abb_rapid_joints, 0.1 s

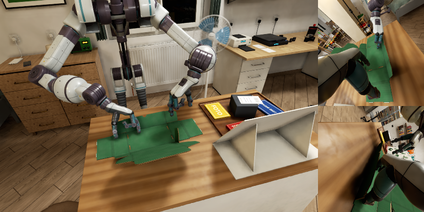R joints 47 41 -56 102 61 -45 -58, 673 -66 20, 55 2 -83, -4 100 0, 65, tips 21 0 153, 21 117 154, 9 54 93. L joints 47 40 -32 95 72 -81 -41, 679 218 115, 4 7 -100, -33 94 5, 65, tips 21 0 154, 21 -116 154, 9 -54 93. Torso joints 565. Base. Camera 1359 -29 640, -80 16 -57, 23 97 -5
T_ROB_R: MoveAbsJ [47.0,40.7,-56.5,102.1,61.4,-45.4,-57.8], vmax, fine, tool0;
T_ROB_R: g_MoveTo 65.1;
T_ROB_R: Set_thumb [20.7,-0.2,153.3];
T_ROB_R: Set_index [21.3,116.6,154.3];
T_ROB_R: Set_middle [8.7,54.0,93.0];
T_ROB_L: MoveAbsJ [46.7,39.7,-32.1,95.2,72.2,-80.7,-40.6], vmax, fine, tool0;
T_ROB_L: g_MoveTo 65.4;
T_ROB_L: Set_thumb [21.3,0.5,153.5];
T_ROB_L: Set_index [21.4,-116.2,154.4];
T_ROB_L: Set_middle [8.5,-54.5,93.0];
Set_torso [564.7];
Set_base [0.0,0.0,0.0];

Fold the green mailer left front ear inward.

T_ROB_R: MoveAbsJ [46.9,40.2,-56.9,100.7,61.9,-45.4,-58.4], vmax, fine, tool0;
T_ROB_R: g_MoveTo 49.8;
T_ROB_R: Set_thumb [31.9,4.9,154.3];
T_ROB_R: Set_index [25.5,114.6,156.0];
T_ROB_R: Set_middle [8.7,54.1,93.1];
T_ROB_L: MoveAbsJ [47.9,41.2,-33.1,95.2,77.7,-86.6,-48.0], vmax, fine, tool0;
T_ROB_L: g_MoveTo 66.0;
T_ROB_L: Set_thumb [21.1,0.4,153.6];
T_ROB_L: Set_index [21.3,-116.3,154.3];
T_ROB_L: Set_middle [8.5,-54.5,93.4];
Set_torso [563.3];
Set_base [0.0,0.2,0.0];
